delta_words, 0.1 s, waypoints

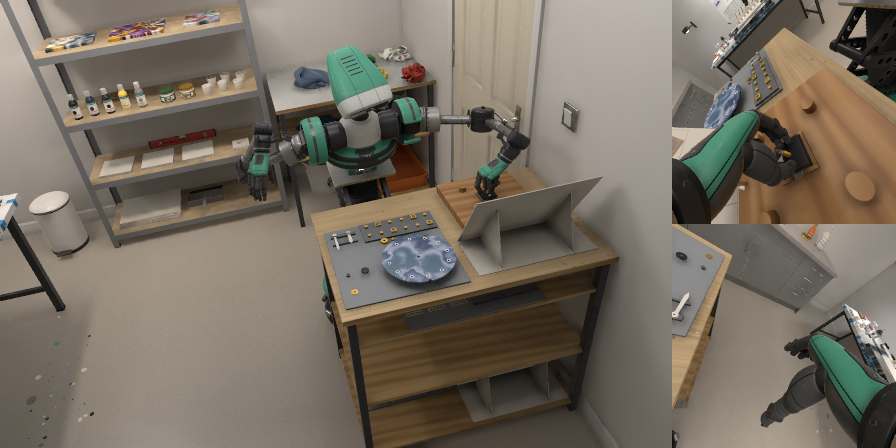R -387 1065 1723, 1 100 0, -21 0 -98, 96, tips 15 -12 123, 21 106 124, 4 106 125, -13 107 122, -28 104 102. L 437 1179 1741, 0 100 0, 97 0 22, 24, tips 15 -27 124, 23 -66 125, 6 -64 124, -10 -40 62, -21 -40 56. Base. Camera 1246, -7 59 81, 99 12 0

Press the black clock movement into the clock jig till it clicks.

R right 2 up 1 near 1 tipaway 0t500500500m500500500r500500500 L right 0 tipaway 0 close 2t501498500i500499500m500497501r500500500l500500500 B500500500
